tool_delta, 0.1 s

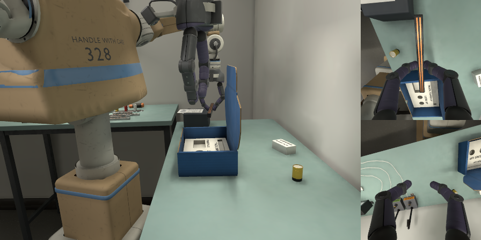R 26 56 412, 0 100 0, 33 0 95, 40, tips 0 -28 146, 0 28 146. L 110 194 964, -5 100 3, 98 5 -19, 8, tips 0 12 146, 0 -12 146. Base. Camera 320, -1 24 97, 100 5 0

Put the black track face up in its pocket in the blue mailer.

R500500500500500500501t500500500i500500500 L446477475502501502492t500484493i500523488 B500500500
